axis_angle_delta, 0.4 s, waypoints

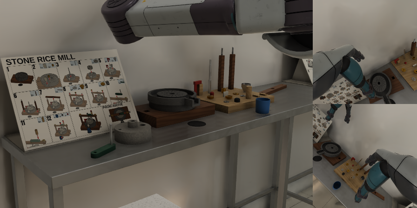R 548 -384 407, 4 -1 -100, 96 27 4, 119, tips 21 -14 152, 30 130 154, 6 130 155. L 714 -42 415, 0 0 -100, -100 0 0, 119, tips 22 14 152, 30 -130 154, 6 -130 154. Base. Camera -373 957 419, 76 -60 -25, -62 -78 0

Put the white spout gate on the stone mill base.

right position: 2.4 7.4 -5.0; rotation: -0.13 0.09 0.99 6.2; thumb: 0.0 0.0 0.0; index: 0.0 0.0 0.0
left position: 0.0 0.0 0.0
base: 0.0 0.0 0.0
